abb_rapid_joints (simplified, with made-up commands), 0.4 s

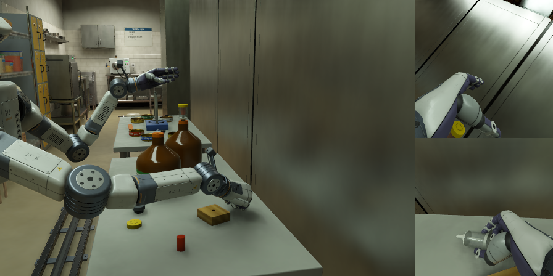R joints 63 19 -58 48 74 -34 35, 796 -95 34, 12 68 -73, 99 -15 2, 20, tips 15 22 124, 15 69 125, 7 44 69, -10 40 61, -20 39 55. L joints 34 37 7 112 27 -44 85, 643 368 420, 83 -56 0, -52 -77 -36, 96, tips 15 12 123, 21 -106 124, 4 -106 125, -13 -107 122, -28 -104 102. Torso joints 566. Camera 462 -1131 479, 22 95 -21, 97 -22 0
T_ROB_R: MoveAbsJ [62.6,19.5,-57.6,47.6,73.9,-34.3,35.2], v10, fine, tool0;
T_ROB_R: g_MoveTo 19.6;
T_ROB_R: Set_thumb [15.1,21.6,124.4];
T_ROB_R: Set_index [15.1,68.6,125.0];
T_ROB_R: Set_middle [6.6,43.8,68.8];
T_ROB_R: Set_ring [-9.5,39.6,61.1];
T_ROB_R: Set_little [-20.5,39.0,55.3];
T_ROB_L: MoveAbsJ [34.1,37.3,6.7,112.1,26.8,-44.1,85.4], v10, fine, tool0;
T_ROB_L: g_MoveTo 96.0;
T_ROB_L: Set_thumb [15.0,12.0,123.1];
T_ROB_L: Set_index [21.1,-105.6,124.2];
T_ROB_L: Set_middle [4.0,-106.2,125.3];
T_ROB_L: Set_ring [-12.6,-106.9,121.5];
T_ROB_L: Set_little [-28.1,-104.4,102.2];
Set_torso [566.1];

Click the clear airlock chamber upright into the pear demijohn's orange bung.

T_ROB_R: MoveAbsJ [67.1,24.8,-60.3,62.0,73.9,-37.1,22.5], v300, fine, tool0;
T_ROB_R: g_MoveTo 4.5;
T_ROB_R: Set_thumb [16.1,34.5,122.1];
T_ROB_R: Set_index [16.6,56.0,122.0];
T_ROB_R: Set_middle [6.6,43.8,65.4];
T_ROB_R: Set_ring [-9.5,40.5,57.9];
T_ROB_R: Set_little [-20.9,40.0,52.4];
T_ROB_L: MoveAbsJ [34.4,37.3,6.7,112.0,26.9,-44.3,85.4], v10, fine, tool0;
Set_torso [564.5];
